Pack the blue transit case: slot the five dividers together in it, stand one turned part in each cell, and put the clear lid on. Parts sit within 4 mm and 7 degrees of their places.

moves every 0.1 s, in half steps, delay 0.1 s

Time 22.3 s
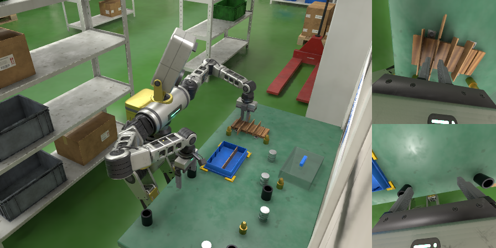C535 R499731485500600500449500414110e444670439 L585750626500600500586500449019e532688674

L500522500
L500530500
L500530500
L500520500
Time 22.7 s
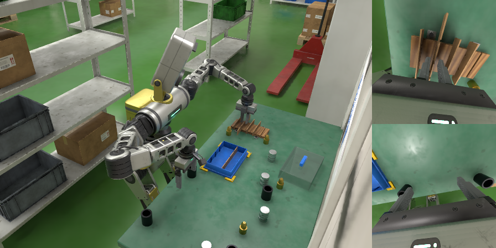C535 R499731485500600500449500414110e444670439 L585755626500600500586500449019e532688674

hold
hold
hold
L500500500500502500481
hold
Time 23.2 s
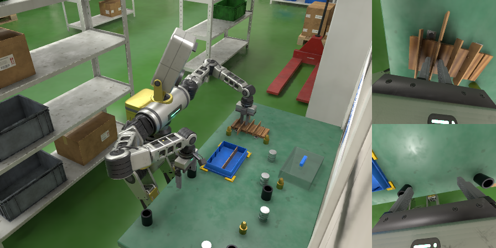C535 R499731485500600500449500414110e444670439 L585757626500600500586500449019e533688674

hold
hold
L500484500
L498454499
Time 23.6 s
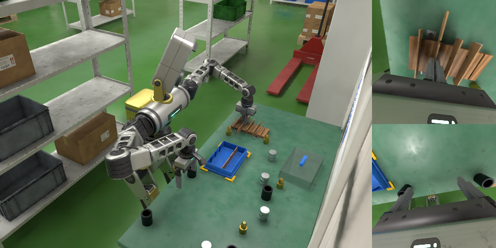C535 R499731485500600500449500414110e444670439 L585757626500600500586500448002e533688674

L488434480
L474432453
L463446427499500502500
L452466414
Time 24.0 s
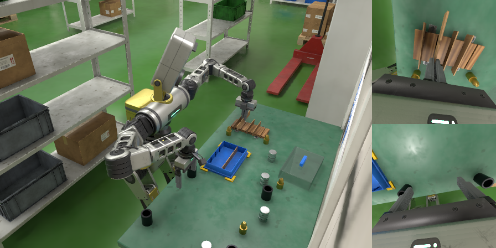C535 R499731485500600500449500414110e444670439 L583746623501600500586500448002e533688674

L448484407
L448494405498500501500
L448498405
Re500502500 L447500403e567510443
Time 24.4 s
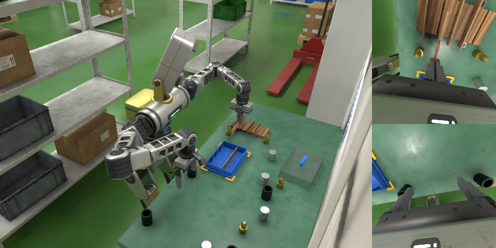C535 R499731485500600500449500414110e444670439 L573740604500600500586500448002e543690668

L445500403499500502500
L448500405
L446502405497498503500
L448502405496498501500
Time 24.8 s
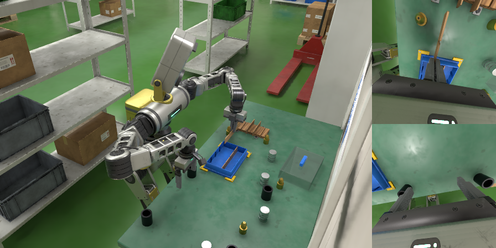C535 R499731485500600500449500414110e444670439 L560740580499600499586500448002e559692653

L449502409e554504397
L453506416498500501500
L461510428
L470514446
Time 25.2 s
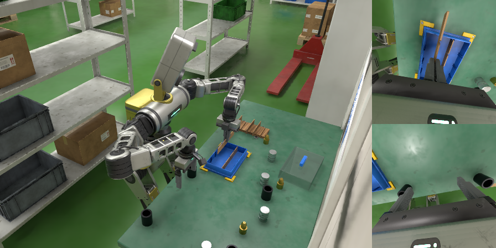C535 R499731485500600500449500414110e444669439 L550740561499600498586500449002e571694631

L482518466
L492522486
L499520498
hold
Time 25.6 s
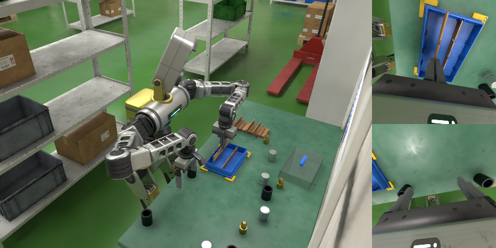C535 R499731485500600500449500414110e444669439 L545744553498600497586500449002e573697620

L500502500
hold
hold
L501508502
L503516503
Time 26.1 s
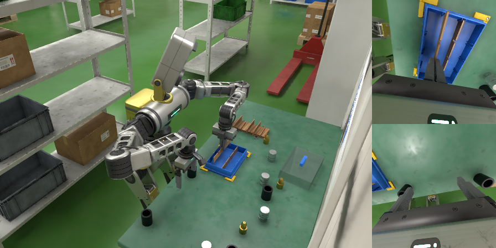C535 R499731485500600500449500414110e444669439 L545746553498600497586500449002e573697621

L503516503
L503510503
L501510502502500499500
L500516500504500499500
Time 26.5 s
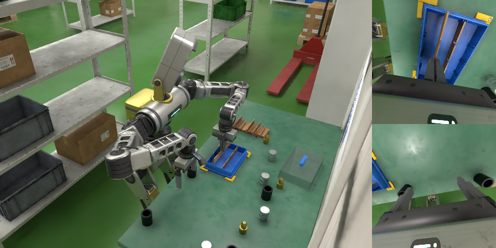C535 R499731485500600500449500414110e444669439 L546748553498600497586500449002e573699622

L499524498503500497500
L499530498503500497500
L498530499
L500524500502500499500
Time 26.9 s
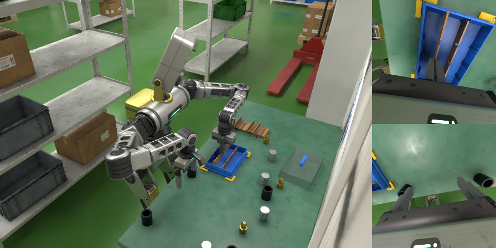C535 R499731485500600500449500414110e444669439 L546753553500600500586500449002e573701620

L500516500
L500508500
L500504500
hold
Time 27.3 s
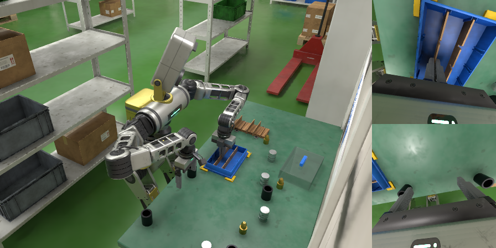C535 R499731485500600500449500414110e444669439 L545757553500600501586500449002e573703620

L500502500
hold
L500502500500500500517
hold
hold
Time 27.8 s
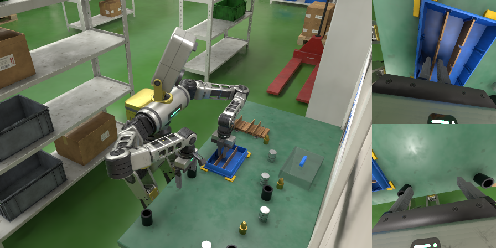C535 R499731485500600500449500414110e444669439 L545757553500600500586500449019e573703620

hold
L500494500
L500470500
L501444504
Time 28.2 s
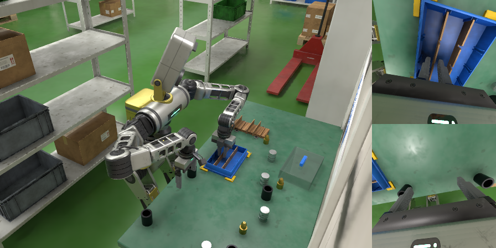C535 R499731485500600500449500414110e444669439 L545756553500600501586500449019e573703620

L509434523
L519440545
L528462569e480470583
Re499494502 L535486588e464480608
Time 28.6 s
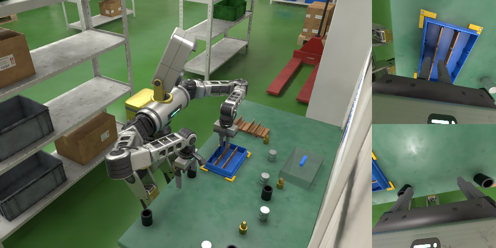C535 R499731485500600500449500414110e444669439 L548743560500600500586500449019e572697625

L538498597e446490617
L540500597e435488616
L540500595
L540500595
